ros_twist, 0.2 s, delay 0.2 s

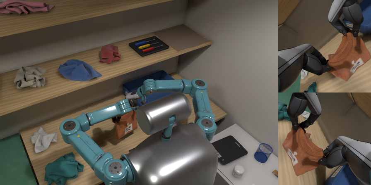R 508 -87 236, 0 -1 -100, 83 56 -1, 2, tips 15 34 125, 22 52 126, 1 50 126. L 462 42 235, 0 0 -100, -99 -10 0, 1, tips 17 -37 124, 17 -55 124, 6 -52 125. Base. Camera -447 482 1311, 64 -41 -65, -52 -86 4

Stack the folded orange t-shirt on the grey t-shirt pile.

right_twist: {linear: {x: 0.000, y: 0.000, z: 0.000}, angular: {x: 0.00, y: 0.00, z: 0.00}}
right_gripper: {position: 0.000}
right_thumb: {thumb_x: 0.000, thumb_y: 0.000, thumb_z: 0.000}
right_index: {index_x: 0.000, index_y: 0.000, index_z: 0.000}
right_middle: {middle_x: 0.000, middle_y: 0.000, middle_z: 0.000}
left_twist: {linear: {x: 0.000, y: 0.000, z: 0.000}, angular: {x: 0.00, y: 0.00, z: 0.00}}
left_gripper: {position: 0.000}
left_thumb: {thumb_x: 0.000, thumb_y: 0.000, thumb_z: 0.000}
left_index: {index_x: 0.000, index_y: 0.000, index_z: 0.000}
left_middle: {middle_x: 0.000, middle_y: 0.000, middle_z: 0.000}
cmd_vel: {linear: {x: -0.139, y: -0.210}, angular: {z: -0.46}}
